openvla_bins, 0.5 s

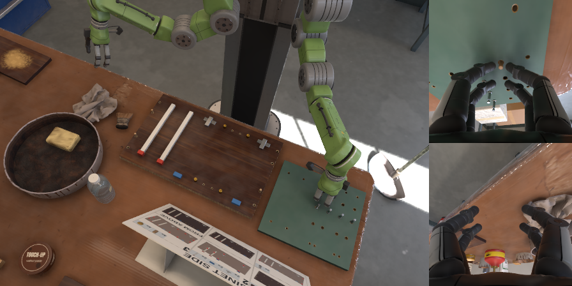R -473 -345 1297, -33 60 73, 50 77 -41, 72, tips 18 -44 146, 18 44 146, -18 44 146, -18 -44 146. L 379 180 1089, 11 59 80, 63 -66 40, 16, tips 18 16 147, 18 -16 147, -18 -16 146, -18 16 147. Base. Camera 1064, 3 -49 -87

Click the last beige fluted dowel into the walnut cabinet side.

128 128 128 128 128 128 147 128 128 128 128 128 128 128 128 128 128 128 128 128 128 128 128 128 128 10 128 123 128 128 132 128 128 132 128 128 123 128 128 128 128
